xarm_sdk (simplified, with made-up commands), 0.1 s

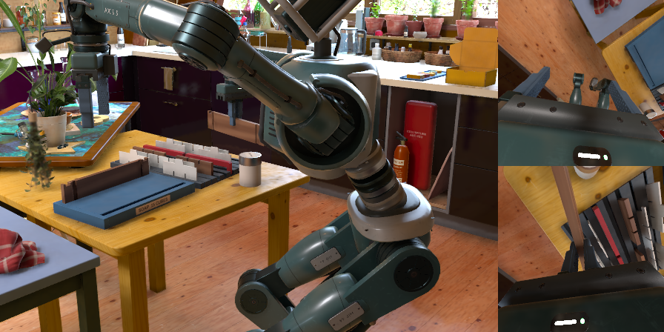R 235 -506 159, 0 1 -100, 80 60 0, 11. L 482 195 330, 0 0 -100, 0 -100 0, 110. Base. Camera 184 1298 564, 0 -96 -29, -100 0 0
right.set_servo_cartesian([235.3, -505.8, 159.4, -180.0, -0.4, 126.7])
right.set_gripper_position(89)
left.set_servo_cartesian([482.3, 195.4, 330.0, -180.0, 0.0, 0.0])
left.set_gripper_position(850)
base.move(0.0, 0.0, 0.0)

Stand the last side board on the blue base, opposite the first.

right.set_servo_cartesian([264.4, -462.9, 160.4, -180.0, -0.4, 117.2])
right.set_gripper_position(4)
left.set_servo_cartesian([482.3, 195.5, 330.1, -180.0, 0.0, 0.0])
base.move(-0.1, 0.0, 0.0)
